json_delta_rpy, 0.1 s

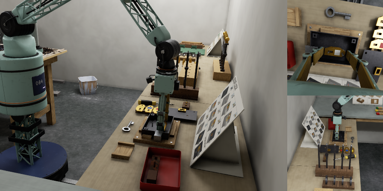R 935 -242 811, 0 0 -100, 0 100 0, 102. Base. Camera 1087 -1349 1362, -20 91 -35, 97 23 4

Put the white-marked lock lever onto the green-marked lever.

{"arm": {"position": {"x": 0.1, "y": 0.0, "z": 1.0}, "grip": 0.60}}
